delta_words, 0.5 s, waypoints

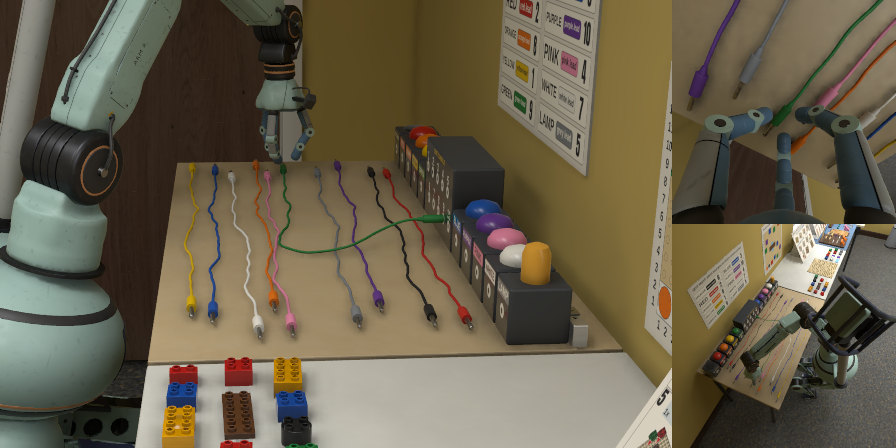R -97 513 2123, 4 100 -1, -98 4 -18, 31, tips 0 -24 146, 20 12 146, -20 11 146. Base. Camera 1292, 0 29 96, 100 -1 0

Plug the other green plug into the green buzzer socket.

R left 3 down 25 tipaway 0 open 1i500500500m500500500 B500500500
